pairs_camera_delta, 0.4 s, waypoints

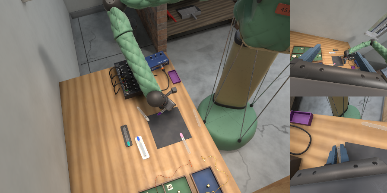R 151 37 1204, 48 13 87, 65 60 -46, 12. L 414 88 461, -90 6 43, 7 -96 28, 110. Camera 1896, -8 -55 -83

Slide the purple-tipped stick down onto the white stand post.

R: position x=-26 y=+20 z=-47 rotation rx=+1.2 ry=+8.5 rz=+13.0 grip=-4 | L: position x=+1 y=-1 z=+0 rotation rx=-0.1 ry=+0.0 rz=+0.0
